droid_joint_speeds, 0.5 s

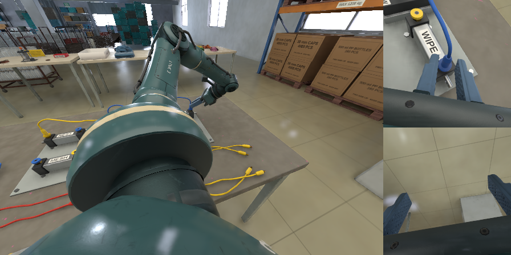R joints 114 93 -71 109 -82 112 -162, 335 -471 266, 34 0 -94, 0 100 0, 110. L joints -38 121 3 85 90 -99 -36, 297 630 90, -61 50 -62, 64 77 0, 24. Torso joints 259. Base. Head 68 39. Camera 62 79 418, 29 72 -63, 93 -38 0

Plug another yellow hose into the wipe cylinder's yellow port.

[0.00, 0.00, 0.00, 0.00, 0.00, 0.00, 0.00, 0.00, 0.32, 0.24, -0.17, -0.04, 0.19, -0.13, -0.22, 0.78, 0.001, 0.000, 0.000, 0.000, 0.00, 0.00]
